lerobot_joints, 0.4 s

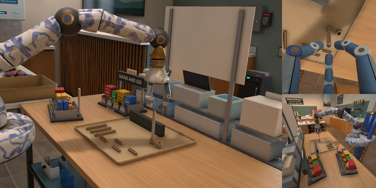R joints 12 50 -19 56 15 75 72, 623 -215 167, 0 0 -100, -18 -98 0, 26, tips 0 -21 147, 18 10 147, -18 10 147. Torso joints 536. Base. Camera -60 -1055 491, 57 78 -25, 81 -58 5
{"j1.pos": 12.2, "j2.pos": 50.4, "j3.pos": -18.6, "j4.pos": 55.9, "j5.pos": 14.7, "j6.pos": 75.4, "j7.pos": 72.0, "grip.pos": 18, "thumb_x.pos": 0.0, "thumb_y.pos": -21.0, "thumb_z.pos": 146.5, "index_x.pos": 18.4, "index_y.pos": 10.3, "index_z.pos": 146.6, "middle_x.pos": -18.1, "middle_y.pos": 10.0, "middle_z.pos": 146.8, "t1.pos": 535.9, "forward.pos": 0.0, "left.pos": 0.0, "turn_left.pos": 0.0}

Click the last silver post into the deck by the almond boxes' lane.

{"j1.pos": 12.0, "j2.pos": 51.5, "j3.pos": -18.3, "j4.pos": 59.9, "j5.pos": 15.1, "j6.pos": 70.4, "j7.pos": 71.4, "grip.pos": 18, "thumb_x.pos": 0.0, "thumb_y.pos": -20.7, "thumb_z.pos": 146.4, "index_x.pos": 18.6, "index_y.pos": 10.1, "index_z.pos": 146.6, "middle_x.pos": -18.2, "middle_y.pos": 10.2, "middle_z.pos": 146.7, "t1.pos": 536.0, "forward.pos": 0.0, "left.pos": 0.0, "turn_left.pos": 0.0}
